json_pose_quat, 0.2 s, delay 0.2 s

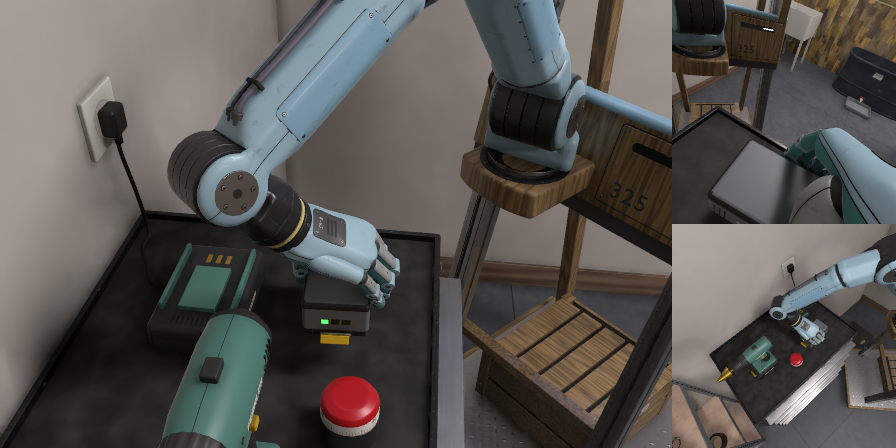R 685 37 92, -20 -26 -95, -80 60 0, 70, tips 16 2 125, 21 88 125, 4 87 125, -13 86 122, -28 88 109. Camera 1039 497 610, -48 -63 -61, -80 60 0
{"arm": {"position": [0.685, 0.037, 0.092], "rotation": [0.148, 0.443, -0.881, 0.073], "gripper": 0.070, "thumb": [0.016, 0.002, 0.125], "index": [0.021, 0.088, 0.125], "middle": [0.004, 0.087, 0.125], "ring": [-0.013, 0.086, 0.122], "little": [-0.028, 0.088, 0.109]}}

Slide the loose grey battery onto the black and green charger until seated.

{"arm": {"position": [0.687, 0.031, 0.096], "rotation": [0.153, 0.397, -0.903, 0.065], "gripper": 0.056, "thumb": [0.016, 0.034, 0.122], "index": [0.021, 0.071, 0.124], "middle": [0.004, 0.077, 0.124], "ring": [-0.012, 0.082, 0.122], "little": [-0.027, 0.087, 0.110]}}
